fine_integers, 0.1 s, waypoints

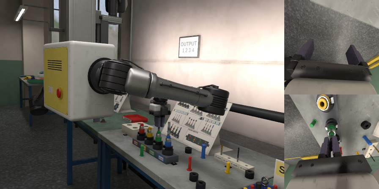R 406 -58 158, -1 -1 -100, 99 -17 -1, 9. L 256 369 118, 0 0 -100, 0 -100 0, 94. Base. Camera -395 -918 458, 62 78 -13, 78 -62 4
40622,-5823,15760,23979,20246,-182,876,25647,36854,11792,31412,2,-8,9400,0,0,0

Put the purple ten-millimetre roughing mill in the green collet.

40638,-5822,15109,23978,20245,-170,9,25652,36871,11876,31415,3,-6,9400,-7,-12,0
